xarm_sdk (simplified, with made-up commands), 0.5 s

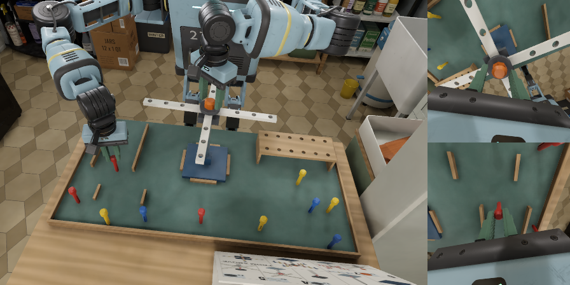R 543 -268 933, 0 0 -100, 25 -97 0, 17. L 470 7 1130, 0 0 -100, -63 -77 0, 44. Base. Camera 1061 30 1630, -66 -1 -75, -8 99 7
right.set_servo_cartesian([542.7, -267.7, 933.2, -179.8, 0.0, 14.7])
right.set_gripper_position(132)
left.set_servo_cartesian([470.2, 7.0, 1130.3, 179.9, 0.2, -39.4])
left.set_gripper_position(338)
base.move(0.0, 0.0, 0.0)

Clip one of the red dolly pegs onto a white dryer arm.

right.set_servo_cartesian([539.3, -260.6, 1057.5, -179.8, -0.1, 14.7])
right.set_gripper_position(68)
left.set_servo_cartesian([508.6, 40.8, 1154.2, 180.1, -3.0, -31.8])
base.move(0.0, -0.2, 0.0)
